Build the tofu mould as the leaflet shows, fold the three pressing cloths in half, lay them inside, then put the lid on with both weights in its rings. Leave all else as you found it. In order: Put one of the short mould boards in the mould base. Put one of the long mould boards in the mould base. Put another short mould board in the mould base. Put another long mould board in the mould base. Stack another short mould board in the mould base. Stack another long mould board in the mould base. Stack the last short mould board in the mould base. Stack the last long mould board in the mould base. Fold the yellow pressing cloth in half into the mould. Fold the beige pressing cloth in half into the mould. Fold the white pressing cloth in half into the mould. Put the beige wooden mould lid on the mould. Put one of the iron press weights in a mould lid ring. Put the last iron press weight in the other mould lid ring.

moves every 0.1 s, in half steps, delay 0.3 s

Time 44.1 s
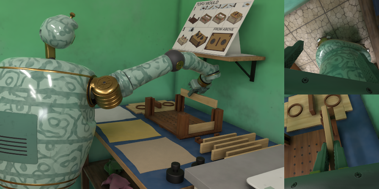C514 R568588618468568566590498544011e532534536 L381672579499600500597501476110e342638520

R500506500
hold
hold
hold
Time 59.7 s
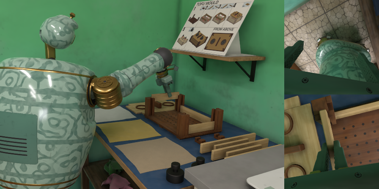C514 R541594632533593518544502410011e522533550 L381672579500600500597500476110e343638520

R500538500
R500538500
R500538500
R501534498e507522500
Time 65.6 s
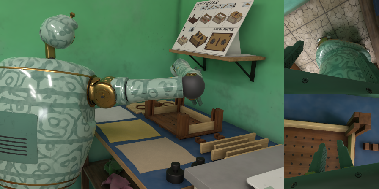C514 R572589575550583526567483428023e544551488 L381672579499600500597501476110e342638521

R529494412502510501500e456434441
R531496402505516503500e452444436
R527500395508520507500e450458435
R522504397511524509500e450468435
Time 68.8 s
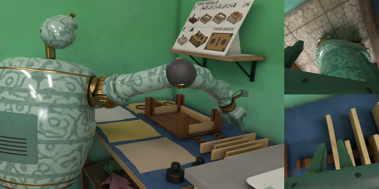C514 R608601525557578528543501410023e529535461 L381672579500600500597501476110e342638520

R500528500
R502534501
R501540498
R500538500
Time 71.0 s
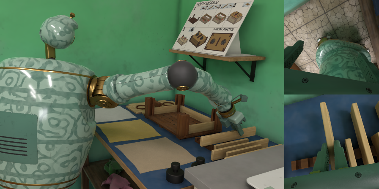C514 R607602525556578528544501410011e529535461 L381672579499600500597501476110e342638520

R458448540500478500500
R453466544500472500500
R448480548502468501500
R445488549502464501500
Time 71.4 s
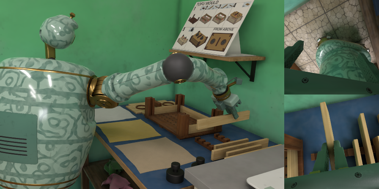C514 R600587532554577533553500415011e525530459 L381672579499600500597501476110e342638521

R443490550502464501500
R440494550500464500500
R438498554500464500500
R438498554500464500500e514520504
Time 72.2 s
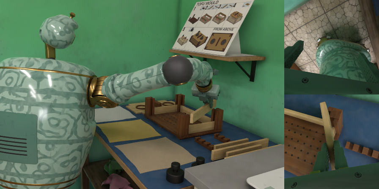C514 R576584553532577555587499451011e527533459 L381672579499600500597501476110e342638521

R437498551500464500500
R437498551500464500500
R438498549500464500500
R436500548500464500500
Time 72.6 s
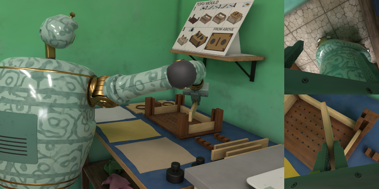C514 R565584563519577560596499471011e530536461 L381672579499600500597501476110e342638521

R436500548500464500500
R438498549500466500500
R439498548500466500500
R437498547500464500500
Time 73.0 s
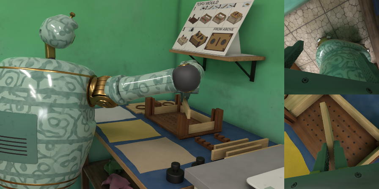C514 R552584573503578563600498497011e534540467 L381672579499600500597501476110e342638521

R436500548501464503500
R435502550502466501500
R438504549500468500500
R445504542500476500500
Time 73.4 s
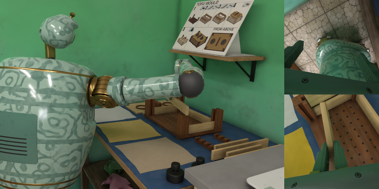C514 R539584583488578561598498522011e540546476 L381672579499600500597501476110e342638521

R457506533500484500500
R475504518
hold
hold
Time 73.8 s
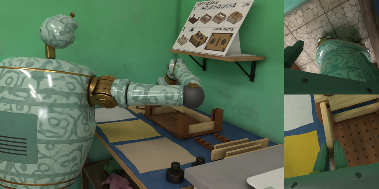C514 R526586594475578557591499542011e545563493 L381672579499600500597501476110e342638521

hold
R502500501
R502500504
hold
R500502500
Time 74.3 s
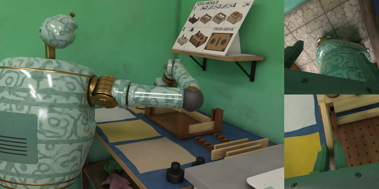C514 R525586594474578557590498543011e545564494 L381672579500600500597500476110e342638521

R501506498
R501508498
R500508500
R498508499
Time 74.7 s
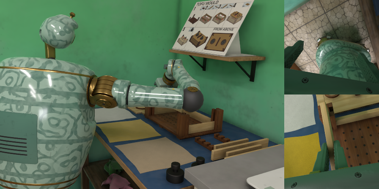C514 R526587595474578557590498543011e545564494 L381672579499600500597501476110e342638521

R498512499
R501510498
R501506498
hold
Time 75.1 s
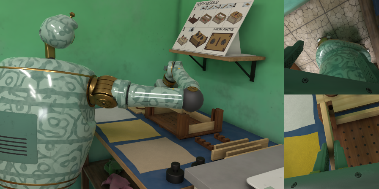C514 R526589595475578557590498543011e545564494 L381672579499600500597501476110e342638521

hold
hold
R498504499
R498512499
R498518499
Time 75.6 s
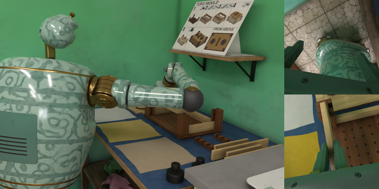C514 R526590595474578557590498543011e545564493 L381672579500600500597501476110e342638521

R500520500
R500526500
R500534500
R498538499
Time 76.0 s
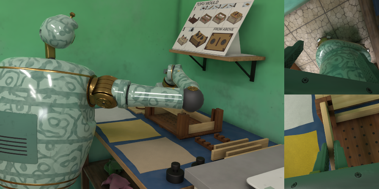C514 R526593595475578557590498543011e545564493 L381672579499600500597501476110e342638521

R498538499
R498538499
R498538499
R500538500
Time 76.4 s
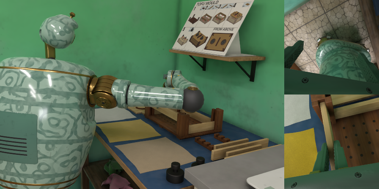C514 R526600595475578557590498543011e545564492 L381672579499600500597501476110e342638521

R501536498
R501526498
R498516499
R498508499
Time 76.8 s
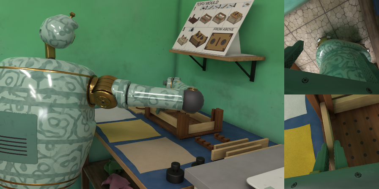C514 R526608595475578557590498543011e545565492 L381672578499600500597501476110e342638521

R498506499
R500504500
hold
hold
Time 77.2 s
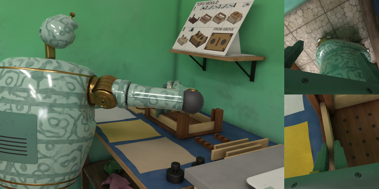C514 R526612595475578557590498543011e545566492 L381672579499600500597501476110e342638521

R500498500499498502511
hold
R498500499500500500500
hold
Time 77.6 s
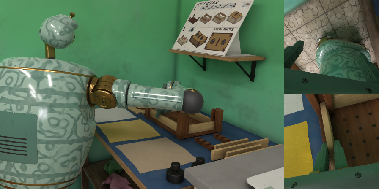C514 R526612595474578557590499543022e545566492 L381672579500600500597500476110e342638521

hold
hold
R500478500
R503454499
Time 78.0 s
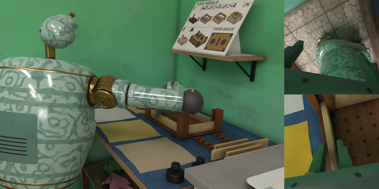C514 R526612595474578557590499543022e545566492 L381672579500600500597501476110e342638521

R510434492498506499500
R520432482496512500500
R539446465496522500500
R555464451494532499500e487430451
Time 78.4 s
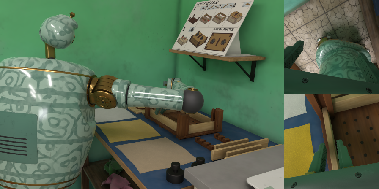C514 R526605595475579557591499542022e545564492 L381672579499600500597501476110e342638521

R563474445491538499500e482430448
R564476443491538499500e479440450
R565478441489538498500
R564478440489538498500
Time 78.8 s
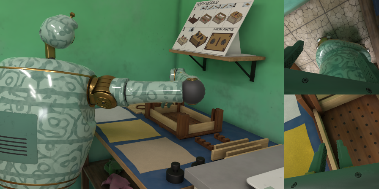C514 R536595586487581557598500522022e543551482 L381672578500600500597500476110e342638521

R561484441491538499500
R556492440493536500500
R554496441493538503500
R552498440493538503500
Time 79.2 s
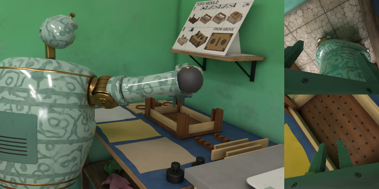C514 R550592574502585553600500495022e537540473 L381672579500600500597500476110e342638521

R553500438492538502500
R553500438492538502500
R553500438493538503500
R553500438495538501500
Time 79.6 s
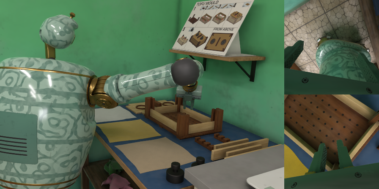C514 R561591561514587547595502469022e532534467 L381672579500600500597500476110e342638521

R553500438495538501500e485486486
R553500438492538502500e487488490
R553500438492538502500
R551500437493538503500
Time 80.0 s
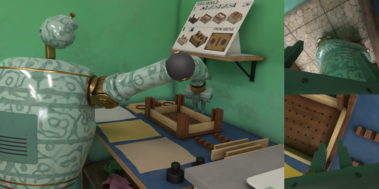C514 R570591550523589540585502447022e529530464 L381672579500600500597500476110e342638521

R551498437493538503500
R551500435493536503500
R552508428495532501500
R554516421498526499500
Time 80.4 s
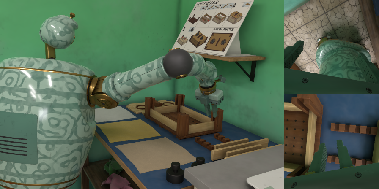C514 R581591537530591529567502426022e526528463 L381672579500600500597500476110e342638521

R556518414501522498500
R555522416500518500500
R538532441498512499500
R517540471
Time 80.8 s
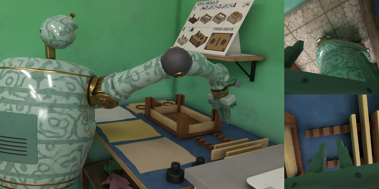C514 R592594522534592520550501413022e525526462 L381672579500600500597500476110e342638521

R503526490
R499508497
hold
hold
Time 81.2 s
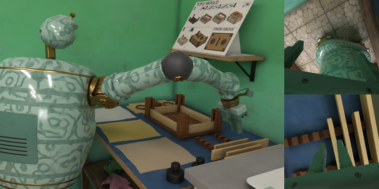C514 R599601512535592517543500410022e525530460 L381672579499600500597501476110e342638521

R501508498
R501518498e505514496
R501532498502500501500
R501540498
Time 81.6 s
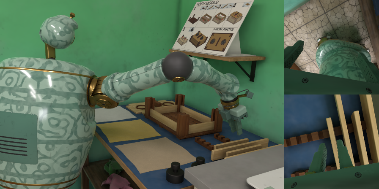C514 R599601512535592517543500410022e525530459 L381672579500600500597501476110e342638521

R499544497
R498542499
R498536499
R500524500
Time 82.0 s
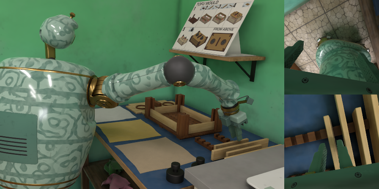C514 R600609511535592518543501410022e527534459 L381672579499600500597501476110e342638521

R498512499
hold
hold
R500498500500500500478
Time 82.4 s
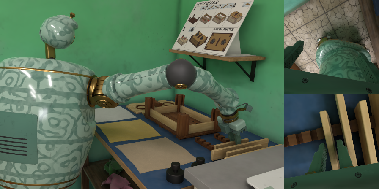C514 R600615511535592518543501410022e529535460 L381672579499600500597501476110e342638521

hold
hold
hold
hold
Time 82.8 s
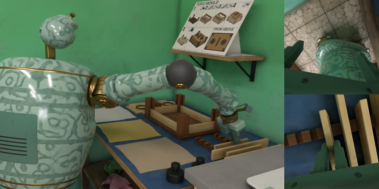C514 R600615511535592518543501410011e529535460 L381672579500600500597501476110e342638521

hold
R500480500
R499458502
R494434510
R488422523
R481420540
R475426553e496476511
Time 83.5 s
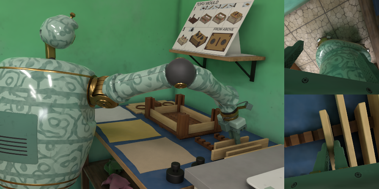C514 R599610512535592518543501410011e527532460 L381672579499600500597501476110e342638521

R470428561
R471432564500498500500
R466454573
R463480582500500500500
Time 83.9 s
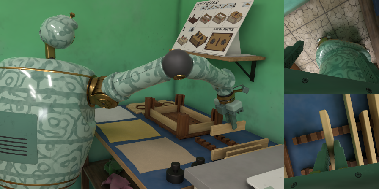C514 R596595519535592518543501410011e526528461 L381672579499600500597501476110e342638521

R459494588
R459496588
R459498588
R462500584
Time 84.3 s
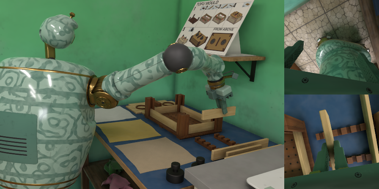C514 R589586534535592517544501410011e527523467 L381672578499600500597501476110e342638521

R468504569
R476506548
R485504526
hold
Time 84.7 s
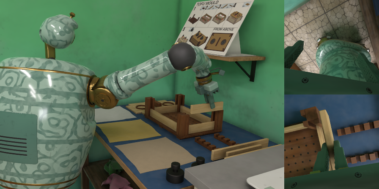C514 R580585552535592517544501410011e532524478 L381672579499600500597501476110e342638521

hold
hold
R501500498
R503502499
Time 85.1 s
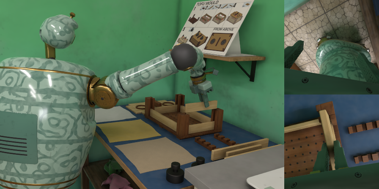C514 R577586559535592518544501410011e534524482 L381672579499600500597501476110e342638521

hold
R500504500498500499500
R498506499
R498508499
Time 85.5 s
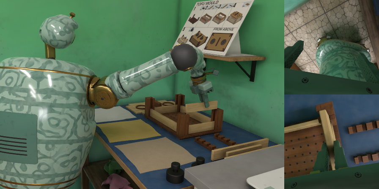C514 R577587559534592518544501410011e534525482 L381672579499600500597501476110e342638521

R501508498
R500508500
R500508500
R500510500
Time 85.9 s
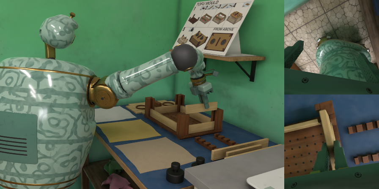C514 R577588559535592517544500410011e534525483 L381672579499600500597501476110e342638521

hold
hold
hold
R498504499
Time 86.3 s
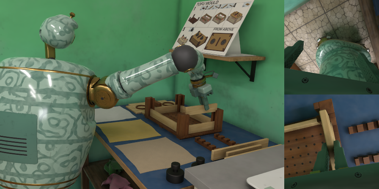C514 R577590559535592517544500410011e535526483 L381672579500600500597500476110e342638521

R498510499502500501500
R498516499
R498518499
R498524499
R498528499
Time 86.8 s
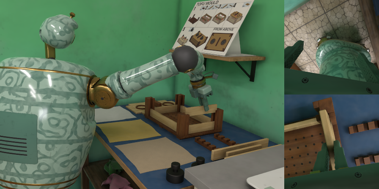C514 R577592559535592518544501410011e535526483 L381672579500600500597501476110e342638521

R500532500
R500530500
R498522499
R498514499
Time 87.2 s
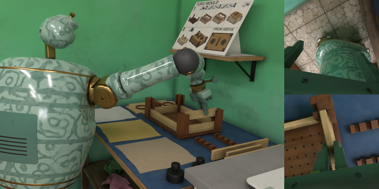C514 R577597559534592518544501410011e537529483 L381672579499600500597501476110e342638521

R498510499
R501508498
hold
hold
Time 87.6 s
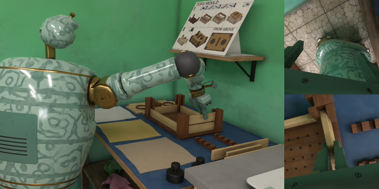C514 R577602559534592518544501410011e537531483 L381672579500600500597501476110e342638521

hold
R500500500500500500512
hold
hold
R498498499
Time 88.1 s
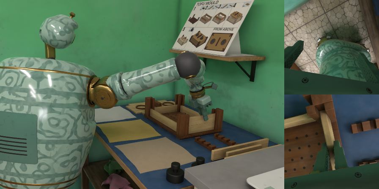C514 R577603559534592518544501410011e538531484 L381672579500600500597501476110e342638521

hold
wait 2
R500480500
R501460498
R505442491501500498500
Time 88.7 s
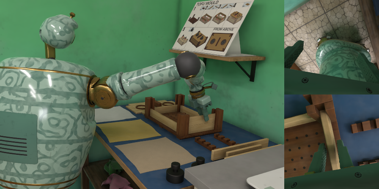C514 R577603559534592518544501410023e538531484 L381672579499600500597501476110e342638521

R514440480503500495500
R532458458503500490500
R547484437505500487500
R554498425507500484500
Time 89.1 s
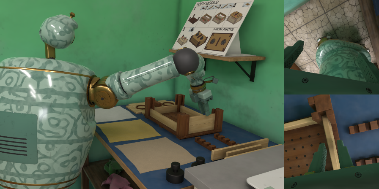C514 R579593558536591519544501410023e535526481 L381672579500600500597500476110e342638521

R555500423509502482500
R555498423509502482500
R555500423506500482500e476508451
R556506426506500482500
